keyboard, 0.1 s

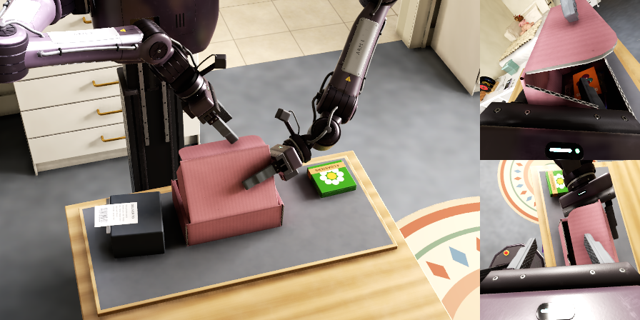R -7 1066 1213, 60 80 -4, 16 -17 -97, 79. L 30 1137 1114, -84 26 -47, -22 61 76, 63. Base. Camera 2151, 1 69 72, 100 -2 0

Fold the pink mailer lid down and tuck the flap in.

L> z17
